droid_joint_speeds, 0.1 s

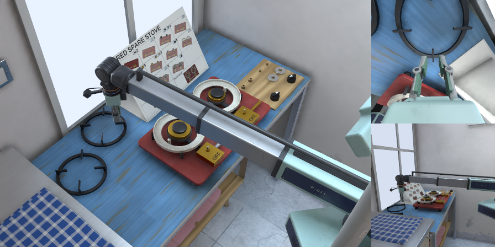R joints -51 95 249 249 0 -95 -36, 654 739 78, 0 0 -100, 100 -6 0, 27. Torso joints 536. Base. Camera -433 630 1241, 65 -9 -75, -14 -99 0

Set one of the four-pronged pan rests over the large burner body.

[0.00, -0.10, -0.001, -0.001, 0.00, 0.10, 0.00, 0.72, 0.000, 0.000, 0.000, 0.00]
